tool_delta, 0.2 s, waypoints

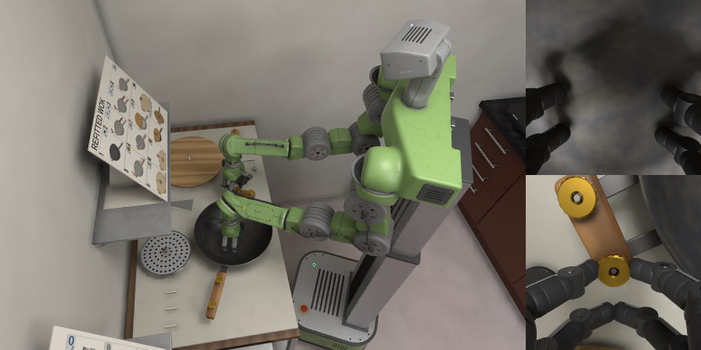R -88 1225 922, 0 100 0, -56 0 -83, 18, tips 18 -16 147, 18 18 147, -18 6 143, -18 -6 143. L -87 1297 715, 0 100 0, 17 0 99, 70, tips 18 43 147, 18 -43 146, -18 -43 147, -18 43 147. Base. Camera 1327, 2 78 63, 100 -2 0

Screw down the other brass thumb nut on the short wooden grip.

R502492501500500562485t500515494i500478491m500491496r500510495 L496499513501500500501t500500500i500500500m500495501r500503501 B500500500
